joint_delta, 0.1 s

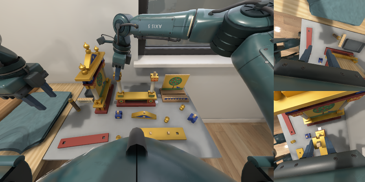R joints 110 3 -102 72 -61 72 -25, 482 95 225, 0 26 -96, 100 0 0, 35. L joints 112 81 -91 128 -74 104 -41, 317 328 231, 0 0 -100, 100 1 0, 48. Torso joints 303. Base. Head 0 46. Camera 110 0 492, 70 0 -72, 0 -100 0

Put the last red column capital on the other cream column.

R496500497503497495501490 B500500500
